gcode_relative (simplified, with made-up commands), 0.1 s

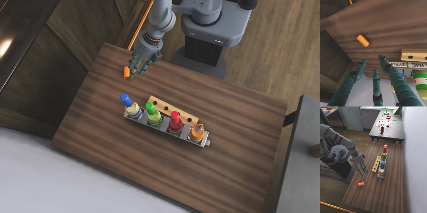R 451 -197 132, 40 -36 -84, -37 78 -51, 46. Camera 784 140 984, -25 -19 -95, -38 92 -8

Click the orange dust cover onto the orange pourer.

G91 G1 X-6.3 Y-11.1 Z-7.1 A3.1 B1.6 C-5.1 S46.2
